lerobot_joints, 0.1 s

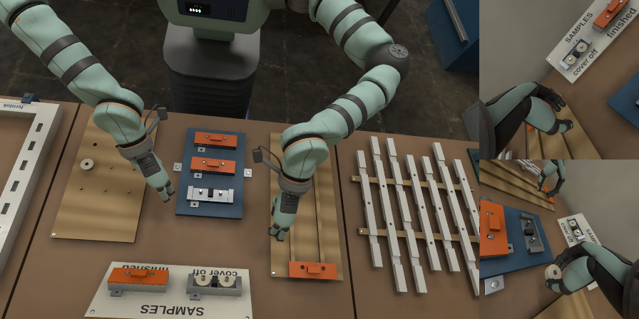R joints 124 49 -120 95 97 -29 50, 601 -68 58, 0 0 -100, 83 56 0, 23, tips 12 21 104, 20 58 105, 6 57 105. L joints 90 57 -71 86 84 -76 76, 664 188 66, -1 -1 -100, -100 2 1, 25, tips 12 -21 105, 20 -58 105, 5 -59 105. Torso joints 178. Camera 816 52 677, -44 8 -90, -5 99 11
{"right_j1.pos": 123.6, "right_j2.pos": 48.7, "right_j3.pos": -119.7, "right_j4.pos": 94.7, "right_j5.pos": 96.7, "right_j6.pos": -29.2, "right_j7.pos": 50.4, "right_grip.pos": 29, "right_thumb_x.pos": 12.5, "right_thumb_y.pos": 21.4, "right_thumb_z.pos": 104.4, "right_index_x.pos": 19.9, "right_index_y.pos": 57.7, "right_index_z.pos": 105.4, "right_middle_x.pos": 5.6, "right_middle_y.pos": 57.0, "right_middle_z.pos": 104.9, "left_j1.pos": 90.0, "left_j2.pos": 57.1, "left_j3.pos": -71.2, "left_j4.pos": 85.9, "left_j5.pos": 83.9, "left_j6.pos": -75.5, "left_j7.pos": 75.6, "left_grip.pos": 31, "left_thumb_x.pos": 12.3, "left_thumb_y.pos": -20.5, "left_thumb_z.pos": 104.9, "left_index_x.pos": 19.9, "left_index_y.pos": -58.2, "left_index_z.pos": 105.4, "left_middle_x.pos": 5.2, "left_middle_y.pos": -58.7, "left_middle_z.pos": 105.3, "t1.pos": 178.1}

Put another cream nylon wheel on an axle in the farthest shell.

{"right_j1.pos": 125.4, "right_j2.pos": 40.8, "right_j3.pos": -119.2, "right_j4.pos": 91.2, "right_j5.pos": 96.2, "right_j6.pos": -30.2, "right_j7.pos": 57.2, "right_grip.pos": 11, "right_thumb_x.pos": 13.3, "right_thumb_y.pos": 32.6, "right_thumb_z.pos": 101.9, "right_index_x.pos": 19.2, "right_index_y.pos": 51.7, "right_index_z.pos": 103.5, "right_middle_x.pos": 5.5, "right_middle_y.pos": 52.1, "right_middle_z.pos": 103.3, "left_j1.pos": 89.2, "left_j2.pos": 55.7, "left_j3.pos": -69.2, "left_j4.pos": 73.8, "left_j5.pos": 85.8, "left_j6.pos": -70.8, "left_j7.pos": 62.8, "left_grip.pos": 31, "left_thumb_x.pos": 12.5, "left_thumb_y.pos": -20.5, "left_thumb_z.pos": 104.9, "left_index_x.pos": 19.9, "left_index_y.pos": -57.7, "left_index_z.pos": 104.9, "left_middle_x.pos": 5.1, "left_middle_y.pos": -58.3, "left_middle_z.pos": 105.6, "t1.pos": 176.4}
